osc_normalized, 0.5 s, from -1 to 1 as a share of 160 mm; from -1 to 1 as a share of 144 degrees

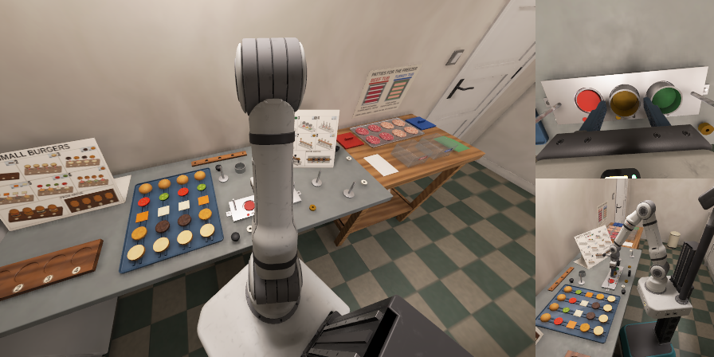R 341 -227 54, 0 0 -100, -40 -92 0, 66. Base. Head -43 47. Camera -18 95 690, 50 -47 -73, -68 -73 0

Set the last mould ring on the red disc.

[0.725, -0.089, 0.223, 0.000, -0.001, 0.000, -0.37, 0.000, 0.000, 0.000, 0.000, 0.000]
